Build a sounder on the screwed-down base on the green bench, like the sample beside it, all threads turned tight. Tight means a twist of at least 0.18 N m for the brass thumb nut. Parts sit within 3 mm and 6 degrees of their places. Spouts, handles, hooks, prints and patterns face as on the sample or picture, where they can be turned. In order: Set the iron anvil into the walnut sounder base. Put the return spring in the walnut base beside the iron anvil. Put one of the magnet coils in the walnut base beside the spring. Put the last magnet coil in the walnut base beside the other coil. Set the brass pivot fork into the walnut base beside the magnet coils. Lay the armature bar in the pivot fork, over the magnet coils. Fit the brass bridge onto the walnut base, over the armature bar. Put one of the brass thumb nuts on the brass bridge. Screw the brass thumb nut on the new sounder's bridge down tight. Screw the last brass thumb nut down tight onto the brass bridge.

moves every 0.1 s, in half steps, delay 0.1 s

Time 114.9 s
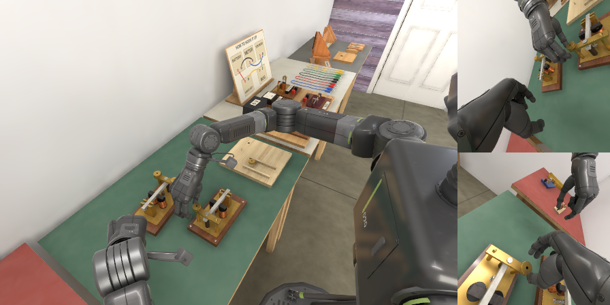C541 R477652361499600501447500415033t506520624i524569625m506569625r490540566l478539559e553609423 L447638325468594509514514402025t515481624i515426625m506456575r490460566l479461560e497616230

R544498504t512510499
R548500539t507511499
R524500547t500502500
R490498533t497499500
R466500528t496498500e485492491
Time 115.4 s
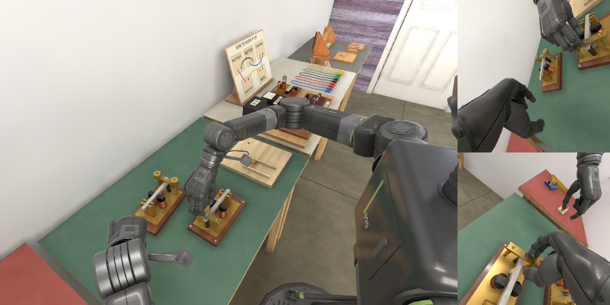C541 R486652364499600500447500415029t519527624i524569625m507573626r490540566l478539559e561610429 L447638324468594509514514402025t515481624i515426625m506456575r490460566l479461560e497616229

R457500533m498492498
R460500533t499499500m498488497
R466500528m499490497
R470500488i498490499m500498500
R474498447i499491499m500502501
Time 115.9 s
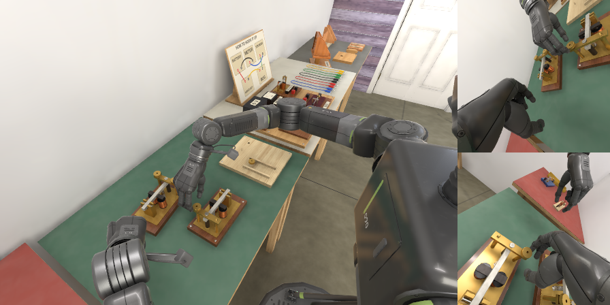C541 R476652370500600500447500415029t515525624i524572626m506566624r490540566l478539559e555609425 L447638324468594509514514402025t515481624i515426625m506456575r490460566l479461560e497616230

R492496443i500498500
R513496467i500501500
R528498484m500501500
R535500483
R534498479t507502501
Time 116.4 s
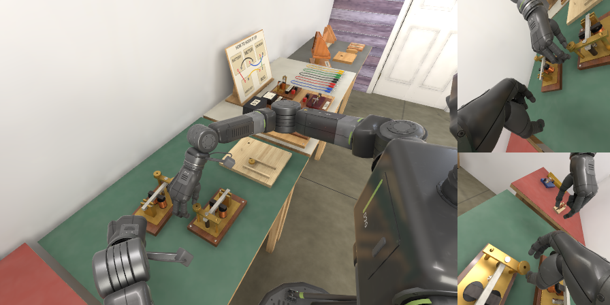C541 R475652361499600501447500415031t509522624i523568625m506569625r490540566l478539559e552609422 L447638324468594509514514402025t515481624i515426625m506456575r490460566l479461560e497616230

R533498477t511506501
R542498505t512510500e528496524
R549498538t507511499e548494539
R524498547t500503499
R490500533t497499500
